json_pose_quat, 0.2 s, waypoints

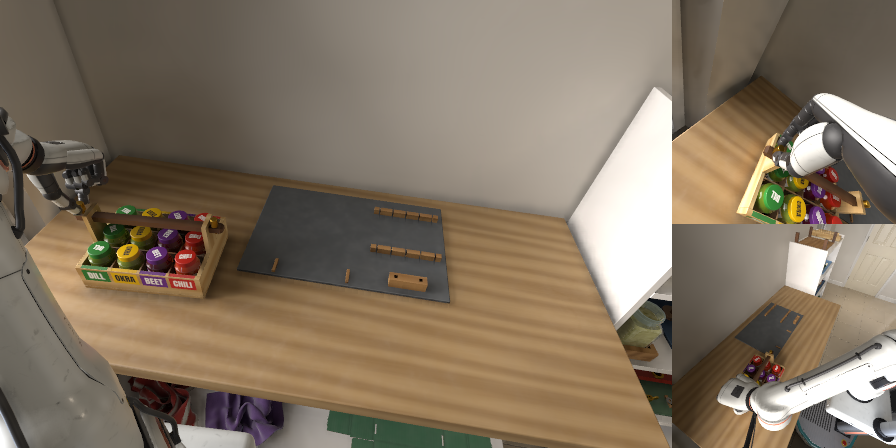R 567 366 169, 6 0 -100, 100 2 6, 2, tips 21 50 176, 22 82 178, 10 64 89, -15 61 80, -31 59 72. Base. Camera -43 -206 743, 74 2 -67, 9 -99 7
{"arm": {"position": [0.567, 0.366, 0.169], "rotation": [0.021, 0.698, 0.715, 0.023], "gripper": 0.002, "thumb": [0.021, 0.050, 0.176], "index": [0.022, 0.082, 0.178], "middle": [0.010, 0.064, 0.089], "ring": [-0.015, 0.061, 0.080], "little": [-0.031, 0.059, 0.072]}, "base": [0.000, 0.000, 0.000]}

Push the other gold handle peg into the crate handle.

{"arm": {"position": [0.567, 0.367, 0.159], "rotation": [0.020, 0.699, 0.715, 0.024], "gripper": 0.000, "thumb": [0.022, 0.061, 0.173], "index": [0.024, 0.072, 0.175], "middle": [0.009, 0.064, 0.089], "ring": [-0.015, 0.062, 0.079], "little": [-0.030, 0.059, 0.072]}}
